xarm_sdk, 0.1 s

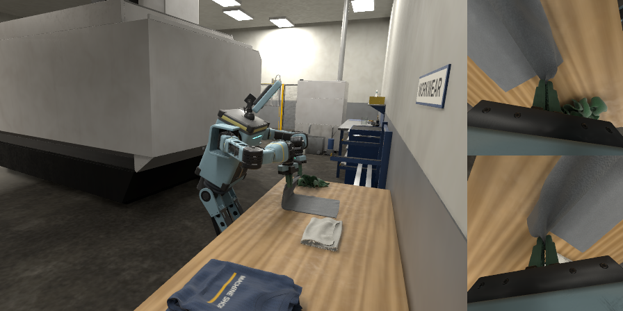R 421 -181 946, 15 1 -99, 62 77 10, 4. L 425 84 949, 16 -1 -99, -69 71 -12, 3. Base. Camera 770 -1796 1449, -39 90 -20, 92 40 2
right.set_servo_cartesian([421.1, -181.4, 945.6, 174.0, 6.1, 140.4])
right.set_gripper_position(33)
left.set_servo_cartesian([425.0, 83.7, 948.6, -172.9, 6.4, -135.2])
left.set_gripper_position(20)
base.move(0.0, 0.0, 0.0)

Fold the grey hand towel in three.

right.set_servo_cartesian([435.4, -184.2, 934.3, 174.9, 6.4, 140.3])
right.set_gripper_position(0)
left.set_servo_cartesian([439.2, 87.5, 937.3, -173.9, 6.6, -134.8])
left.set_gripper_position(0)
base.move(-0.1, -0.1, 0.0)
